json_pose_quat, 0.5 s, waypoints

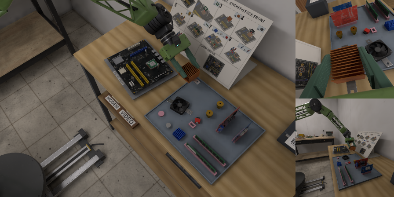R 1111 -181 106, 21 -82 -54, -97 -25 0, 55. Base. Camera 770 -666 850, 16 51 -84, 91 -41 -8
{"arm": {"position": [1.111, -0.181, 0.106], "rotation": [0.295, 0.691, -0.539, 0.381], "gripper": 0.055}, "base": [0.000, 0.000, 0.000]}

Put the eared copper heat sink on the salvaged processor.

{"arm": {"position": [1.023, -0.026, 0.126], "rotation": [0.317, 0.663, -0.572, 0.366], "gripper": 0.046}}
